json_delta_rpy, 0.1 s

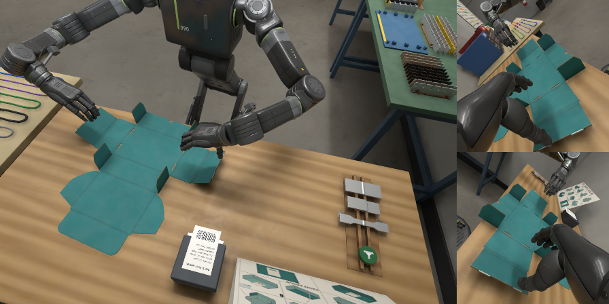R 489 -230 117, -1 16 -99, -1 99 16, 75, tips 15 3 124, 21 93 126, 4 94 125, -12 95 122, -27 92 108. L 470 215 117, 0 -15 -99, 0 99 -15, 96, tips 15 12 123, 21 -106 124, 4 -106 125, -13 -107 122, -27 -101 104. Base. Camera 884 427 762, -55 -17 -82, -36 93 5

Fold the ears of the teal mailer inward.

{"right": {"position": {"x": 8.7, "y": 9.9, "z": 0.1}, "rotation": {"roll": -1.0, "pitch": 0.1, "yaw": 0.0}, "grip": 0.60, "thumb": {"thumb_x": 0.1, "thumb_y": 4.4, "thumb_z": -0.1}, "index": {"index_x": -0.9, "index_y": -5.4, "index_z": 0.7}, "middle": {"middle_x": 0.0, "middle_y": -3.2, "middle_z": 0.0}, "ring": {"ring_x": 0.0, "ring_y": -4.7, "ring_z": 0.0}, "little": {"little_x": 0.2, "little_y": -5.7, "little_z": -0.8}}, "left": {"position": {"x": -0.7, "y": -17.6, "z": -0.6}, "rotation": {"roll": 1.2, "pitch": 0.1, "yaw": 0.1}}}
